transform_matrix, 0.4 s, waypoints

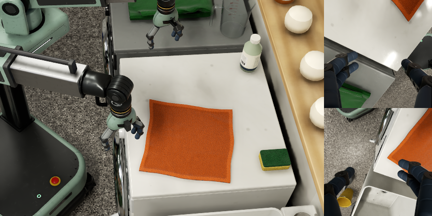R 624 39 1029, 1 1 -100, 34 94 1, 82, tips 0 -53 146, 12 45 147, -12 45 147. L 461 449 1030, 1 1 -100, -34 -94 -2, 82, tips 0 54 146, 12 -45 147, -12 -45 147. Camera 1236 -638 2414, -34 49 -80, 78 62 5
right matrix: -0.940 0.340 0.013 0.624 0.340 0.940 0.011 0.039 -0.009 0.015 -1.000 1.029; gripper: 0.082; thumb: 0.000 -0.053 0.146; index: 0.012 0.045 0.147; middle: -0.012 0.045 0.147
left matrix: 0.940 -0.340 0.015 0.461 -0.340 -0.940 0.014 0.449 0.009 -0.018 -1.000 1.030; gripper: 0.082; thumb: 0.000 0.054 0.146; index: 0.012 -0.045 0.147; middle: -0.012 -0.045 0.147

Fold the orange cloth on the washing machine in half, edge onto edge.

right matrix: -0.780 0.624 0.036 0.651 0.625 0.780 0.021 0.062 -0.015 0.038 -0.999 0.996; gripper: 0.067; thumb: 0.000 -0.043 0.146; index: 0.012 0.036 0.147; middle: -0.012 0.036 0.147
left matrix: 0.775 -0.631 0.030 0.497 -0.632 -0.775 0.021 0.382 0.010 -0.035 -0.999 0.996; gripper: 0.068; thumb: 0.000 0.044 0.145; index: 0.012 -0.037 0.146; middle: -0.012 -0.037 0.146
